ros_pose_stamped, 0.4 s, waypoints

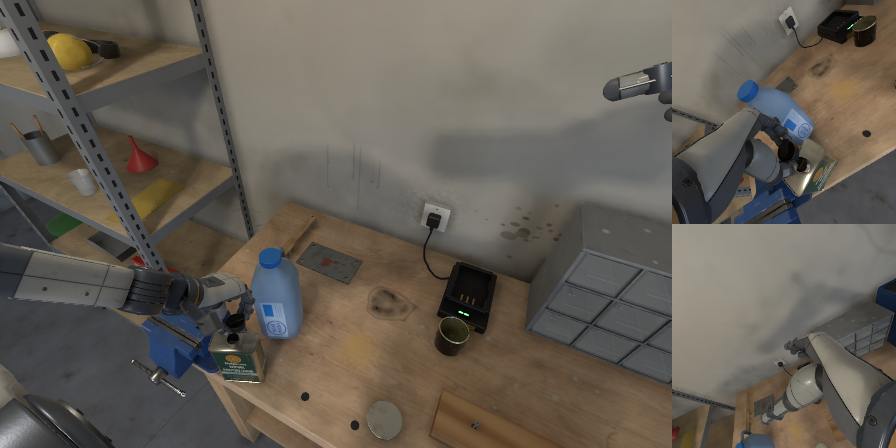R 463 -59 671, 36 78 -50, 86 -49 -14, 96, tips 15 -12 123, 21 106 124, 4 106 125, -13 107 122, -28 104 102. L 334 376 193, -3 -2 -100, -100 7 3, 28, tips 14 -24 124, 24 -67 125, 6 -67 125, -10 -43 56, -22 -41 51. Camera 114 39 761, 66 35 -67, 47 -89 0
right_pose: {position: {x: 0.4629, y: -0.0587, z: 0.6713}, orientation: {x: -0.767, y: -0.405, z: -0.397, w: 0.301}}
right_gripper: {position: 0.0960}
right_thumb: {thumb_x: 0.0149, thumb_y: -0.0120, thumb_z: 0.1231}
right_index: {index_x: 0.0211, index_y: 0.1056, index_z: 0.1242}
right_middle: {middle_x: 0.0039, middle_y: 0.1063, middle_z: 0.1253}
right_ring: {ring_x: -0.0125, ring_y: 0.1067, ring_z: 0.1216}
right_little: {little_x: -0.0282, little_y: 0.1043, little_z: 0.1022}
left_pose: {position: {x: 0.3338, y: 0.3757, z: 0.1930}, orientation: {x: 0.681, y: -0.733, z: -0.003, w: 0.016}}
left_gripper: {position: 0.0276}
left_thumb: {thumb_x: 0.0145, thumb_y: -0.0242, thumb_z: 0.1243}
left_index: {index_x: 0.0238, index_y: -0.0665, index_z: 0.1252}
left_middle: {middle_x: 0.0057, middle_y: -0.0671, middle_z: 0.1251}
left_ring: {ring_x: -0.0104, ring_y: -0.0426, ring_z: 0.0559}
left_little: {little_x: -0.0218, little_y: -0.0414, little_z: 0.0505}

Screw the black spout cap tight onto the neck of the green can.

right_pose: {position: {x: 0.4630, y: -0.0589, z: 0.6712}, orientation: {x: -0.767, y: -0.405, z: -0.397, w: 0.301}}
left_pose: {position: {x: 0.3286, y: 0.3869, z: 0.1859}, orientation: {x: 0.672, y: -0.741, z: -0.003, w: 0.005}}
left_gripper: {position: 0.0141}
left_thumb: {thumb_x: 0.0153, thumb_y: -0.0383, thumb_z: 0.1213}
left_index: {index_x: 0.0227, index_y: -0.0590, index_z: 0.1233}
left_middle: {middle_x: 0.0055, middle_y: -0.0607, middle_z: 0.1229}
left_ring: {ring_x: -0.0107, ring_y: -0.0428, ring_z: 0.0556}
left_little: {little_x: -0.0209, little_y: -0.0405, little_z: 0.0513}
